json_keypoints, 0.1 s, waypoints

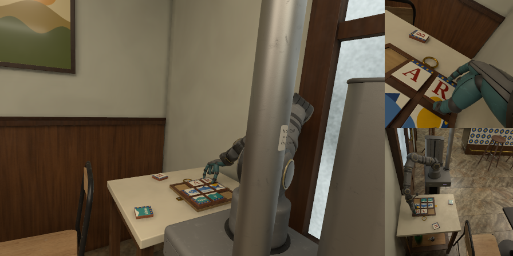R 505 -185 27, -1 36 -93, 100 3 0, 33, tips 12 8 104, 12 70 105, 6 37 53. Base. Camera -251 393 405, 84 -52 -15, -52 -85 8
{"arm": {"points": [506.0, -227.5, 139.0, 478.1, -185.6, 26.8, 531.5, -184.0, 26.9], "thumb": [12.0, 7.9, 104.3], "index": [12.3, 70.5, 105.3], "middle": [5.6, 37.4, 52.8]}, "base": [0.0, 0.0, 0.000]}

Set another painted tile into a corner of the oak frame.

{"arm": {"points": [505.0, -229.3, 138.9, 484.8, -187.1, 26.8, 522.7, -185.9, 26.8], "thumb": [11.3, 19.9, 103.3], "index": [13.8, 59.7, 104.9], "middle": [5.6, 36.9, 53.1]}, "base": [0.4, -0.3, -0.001]}
